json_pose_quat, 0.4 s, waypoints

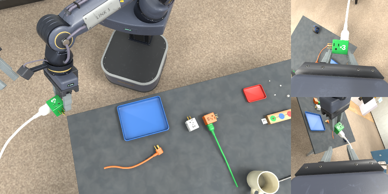R 665 -98 378, 35 75 -55, 72 16 68, 48. L 665 51 320, 54 -2 -84, -45 -85 -27, 44. Camera 750 348 936, -27 -10 -96, -31 95 -1
{"right": {"position": [0.665, -0.098, 0.378], "rotation": [0.043, -0.443, -0.762, -0.471], "gripper": 0.048}, "left": {"position": [0.665, 0.051, 0.320], "rotation": [0.066, -0.922, 0.263, -0.277], "gripper": 0.044}}

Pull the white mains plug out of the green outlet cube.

{"right": {"rotation": [0.042, -0.444, -0.761, -0.471]}, "left": {"position": [0.673, 0.051, 0.331], "rotation": [0.091, -0.858, 0.398, -0.311], "gripper": 0.035}}
